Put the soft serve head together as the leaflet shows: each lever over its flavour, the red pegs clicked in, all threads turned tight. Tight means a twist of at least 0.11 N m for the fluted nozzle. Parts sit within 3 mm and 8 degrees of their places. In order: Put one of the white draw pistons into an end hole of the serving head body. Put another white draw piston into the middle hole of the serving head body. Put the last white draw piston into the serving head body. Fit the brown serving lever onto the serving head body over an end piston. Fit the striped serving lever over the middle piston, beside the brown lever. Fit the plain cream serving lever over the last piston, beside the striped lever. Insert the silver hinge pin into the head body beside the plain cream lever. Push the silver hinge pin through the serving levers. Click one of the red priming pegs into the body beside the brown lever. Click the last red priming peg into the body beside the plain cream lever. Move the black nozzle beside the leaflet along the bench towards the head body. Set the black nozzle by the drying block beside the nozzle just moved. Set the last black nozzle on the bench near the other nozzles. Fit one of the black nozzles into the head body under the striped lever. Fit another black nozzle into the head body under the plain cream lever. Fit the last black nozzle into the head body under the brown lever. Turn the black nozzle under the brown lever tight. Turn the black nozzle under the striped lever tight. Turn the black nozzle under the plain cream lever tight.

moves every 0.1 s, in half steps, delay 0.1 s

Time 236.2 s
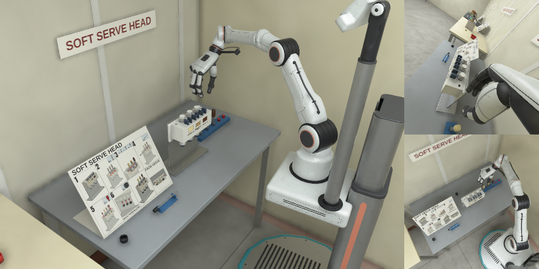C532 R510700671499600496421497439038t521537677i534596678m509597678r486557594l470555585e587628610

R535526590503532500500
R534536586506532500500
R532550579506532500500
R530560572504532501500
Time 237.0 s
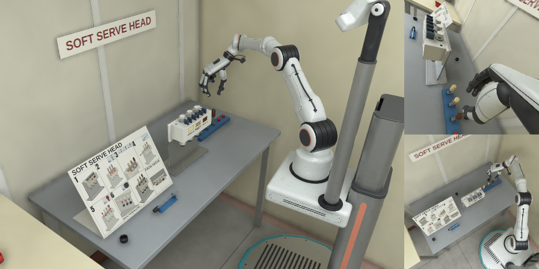C532 R522720705500600498402499481038t521537677i534596678m509596678r486557594l470555585e592639624

R515572537506524500500
R512556526504518501500
R507534514504510501500
R503516503503504500500
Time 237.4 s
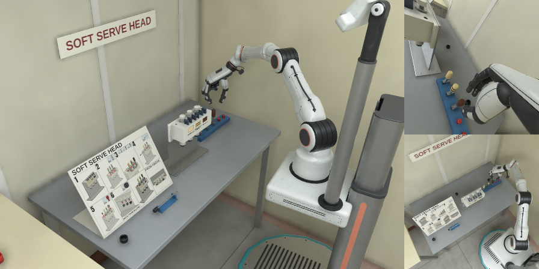C532 R525735714500600499400500498038t521537677i534596678m509596678r486557594l470555585e593643627

hold
hold
hold
hold
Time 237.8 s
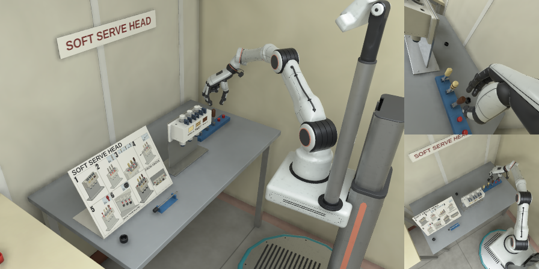C532 R526738715500600500400500500038t521537677i534596678m509596678r486557594l470555585e593643627

hold
R500496497
hold
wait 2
R493516493t500499500i499501500m500501500
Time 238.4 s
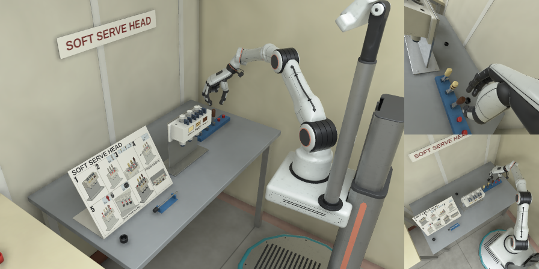C532 R525737715500600500400500500038t521537677i534596678m509596678r486557594l470555585e593643627

R487536491
R487546491i500501500
R493544493
R500540494
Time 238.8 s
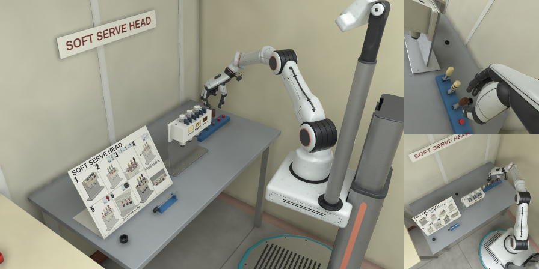C532 R523744714500600500400500500040t521536677i533597678m509597678r486557594l470555585e591645628

R500536497
R501534499
R501532499
R501516499
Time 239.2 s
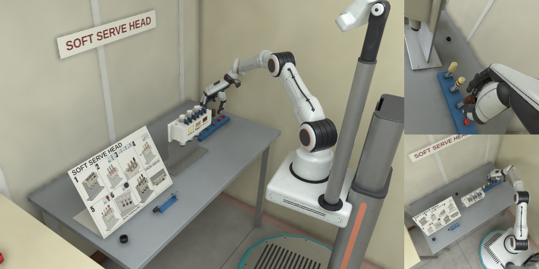C532 R523753713500600500400500500040t521536677i534597678m509597678r486557594l470555585e590649630

hold
hold
Rt500503500i500497500m500497500
Rt500509500i500491500m500491500
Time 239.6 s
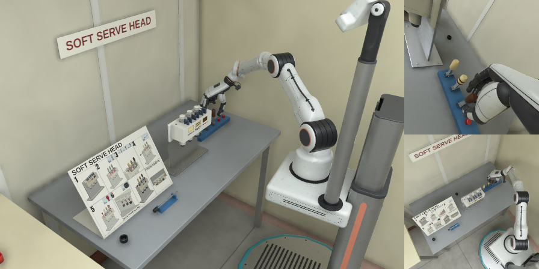C532 R523755713500600500400500500040t521536677i534597678m509597678r486557594l470555585e590650630

Rt500512500i500487500m500487500
Rt500508500i500492500m500492500
Rt501508498i499495499m500496498r500500499l500501499
Rt502519494i498491497m499492496r500500496l500501497
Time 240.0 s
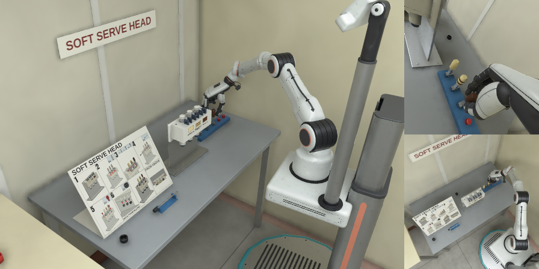C532 R523755713500600500400500500018t521546677i534585678m509586678r486557594l470555585e590649630

R500494497t503528490i497486495m499487494l501500496
R500470497t502528489i497485494m499486494r500500496l501501496
R502442494t502527490m500488494r500500496l501501496
R511418478500502500500i498484494m500487494r500500496l501501497
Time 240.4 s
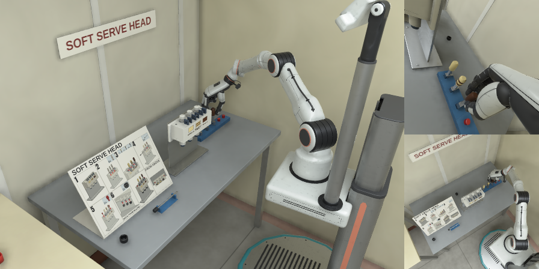C532 R523752713500600500400500500013t522550676i533585678m508584677r486557589l470556580e590649630

R520414456500504500500i498484495m499487495r500501496l500501497
R526416443500504500500t502526491i498485495m499488495r500501496l500501497
R530420436499504499500
R533422430499504499500t502524491i497487495m500489495r499501497l500501497
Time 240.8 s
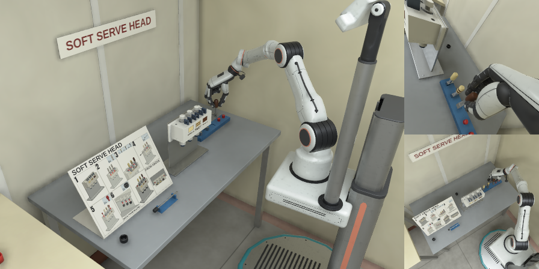C532 R527734704500600501400500503013t522550676i534584678m508584677r486558584l470558575e594634620

R532426427499504499500t501522492r499501497
R531430426497504500500t501521493i497488496m500490496r499502498l500501498
R528432423496504499500r500502498
R525438418497506497500t501520493r500502499
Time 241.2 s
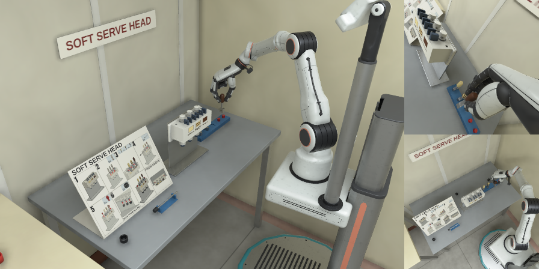C532 R534719689499600502400499507013t522550676i534584678m509584677r486559580l469559573e601618604

R521446409497506497500r500502499
R517456403i498488496m500491496
R511464403497504500500t501519493
R505476398497506500500
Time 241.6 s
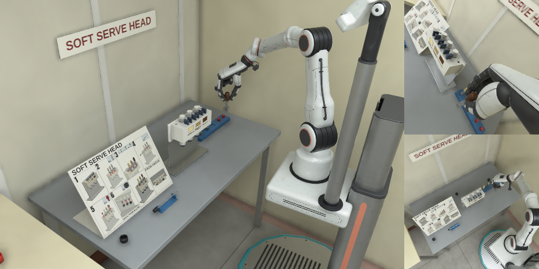C532 R538708670500600502401499510013t522550676i534584678m509584677r486561580l469559572e607608584

R499486395497504497500
R491490396497504497500
R484486398497504500500
R474474402497504500500t501521493m499490496
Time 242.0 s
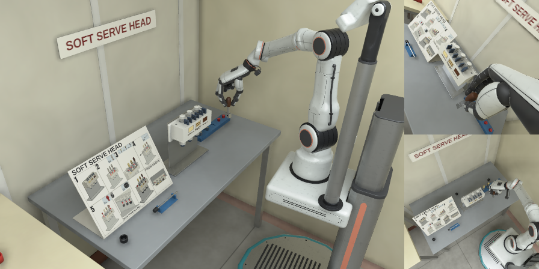C532 R538705648500600501401500515013t522550676i535584678m509584677r486561580l469559572e614604565

R462462413497504500500
R449450434499504499500
R439438451497504500500
R431438469499504501500
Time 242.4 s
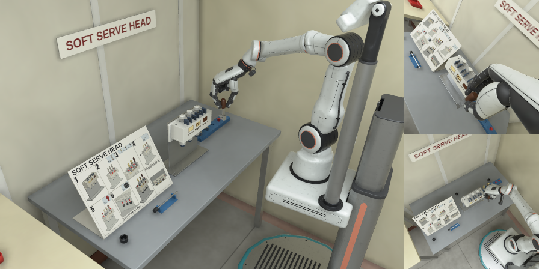C532 R529697631501600501402500519013t522550676i535584678m508584677r486561580l469559572e622604552

R429448480499504501500
R443484498
R464514511
R484520512
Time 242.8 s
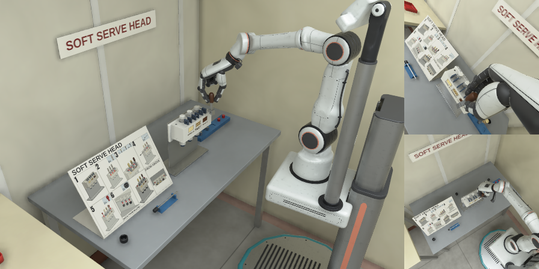C532 R516690628501600501402501521013t522550676i535584678m508584677r486561580l469559572e621604554

hold
hold
R503498500
hold
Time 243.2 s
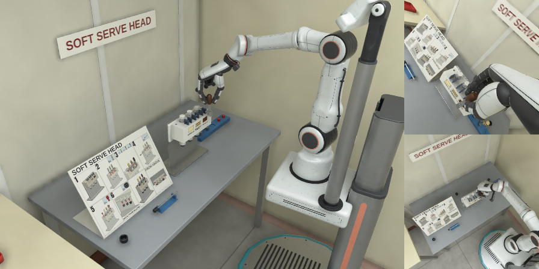C532 R514691629500600500402500521013t522550676i535584678m508584677r486561580l469559572e619604557

hold
R501498501
R503500503
hold
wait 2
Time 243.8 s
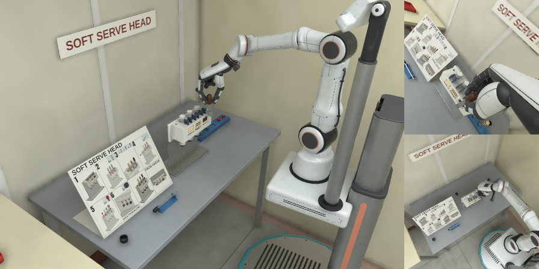C532 R514692630500600500402500521013t522550676i535584678m508584677r486561580l469559572e619604557

R501500501500498503500
R499502504500494506500
R499504507501492508500
R498504509502494507500
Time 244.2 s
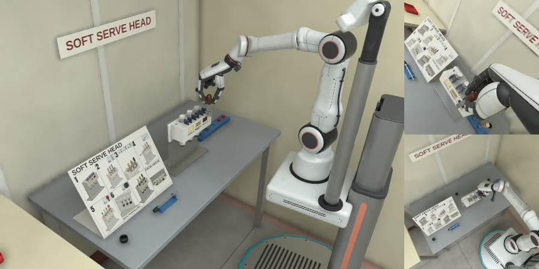C532 R514692630497600501402497518013t522550676i535584678m508584677r486561580l469559572e618604557

R495502512
R491502513
R492500512499500501500
R495498506t501520493i497488495m500491496
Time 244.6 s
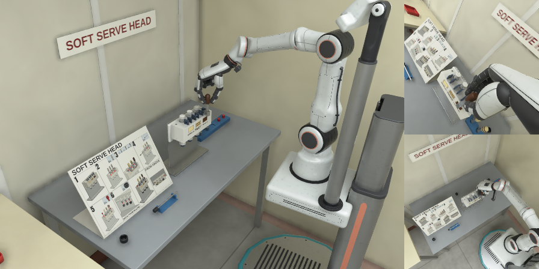C532 R512693633495600501401495516013t522550676i535584678m508584677r486561580l469559572e617604559

R496498502
R496500499500498500500
R496498502500494500500t501522493i497487496m500490496
R498498506501488501500t501523492i497486495
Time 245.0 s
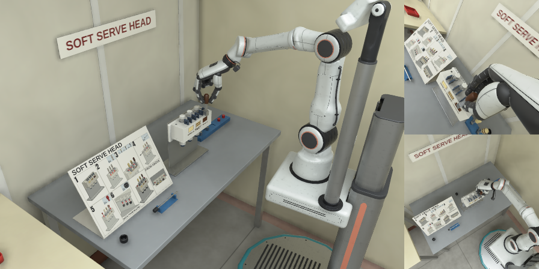C532 R511693633495600500401495515013t521550676i534584677m508584677r486561580l469559572e615604560

R496498510501480501500
R494500513499474499500
R487500515493478493500t501522493
R484500515490486491500
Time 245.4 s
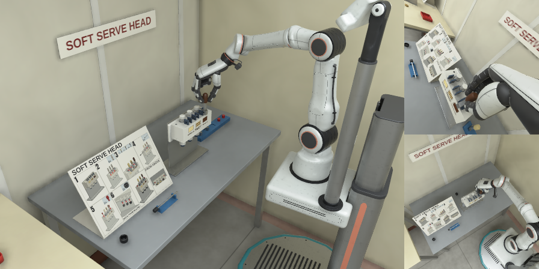C532 R509693636496600500400496499013t521550676i534584678m508584677r486561580l469559572e612604565

R487500512493494493500
R492498509t501521493i497488496m500491496
R499498501504500504500
R504500496508500509500t501520494
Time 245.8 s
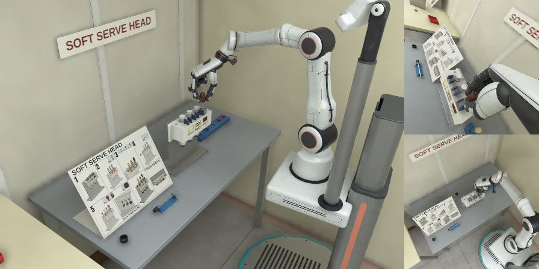C532 R507693638500600496400499495013t521550676i534584678m509584677r486561580l469559572e605606572

R507500495506500508500
R507500498503502505500t501519494m500491497
Rm500492497
R501500499501500501500t501518494i497489496
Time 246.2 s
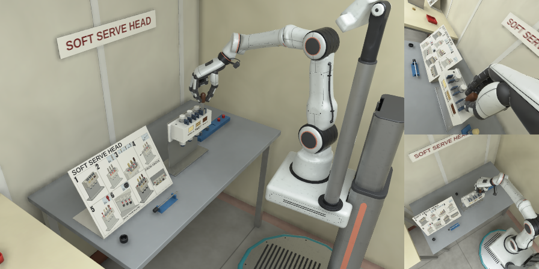C532 R507694637495600499400495495013t521550676i534584678m509584678r486561580l469559572e608605569

Rt501517494
Ri498489496m500493497
hold
hold
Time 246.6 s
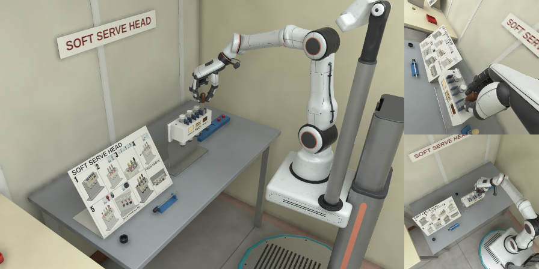C532 R507694637494600500400494495014t521549676i534584678m509584678r486561580l469559572e608605569

Rt500509497i498494498m500496498
Rt500500501i499500500m500499500
Rt500499500i500501500m500501500
Rt500499500i500502500m500502500
Rt500499499i500502500m500503500
Rt500498500i500503500m500503500
Rt500492500i500509500m500509500r500497504l501498503
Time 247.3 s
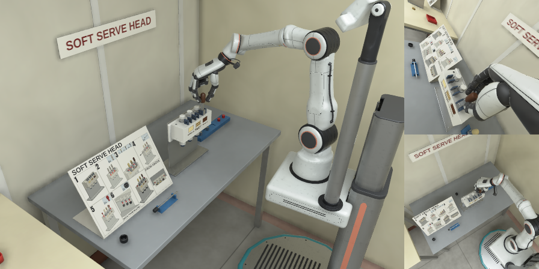C532 R507694637494600500400494495020t521547676i534587678m509587678r486561580l469559572e608605569

Rt500491500r500495505l501496505
Rr500498508l500499506
Rr500499505l500499504
Rr500500504
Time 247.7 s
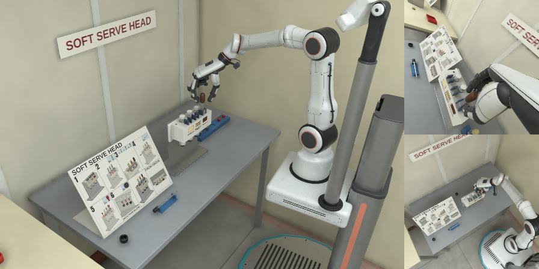C532 R507694637494600500400494495037t521538676i534596678m509596678r486557587l469557578e608605569

Rr500500503l500500502
Rr500500503l501500502
Rr500500503l501500502
Rr500500503l501500502
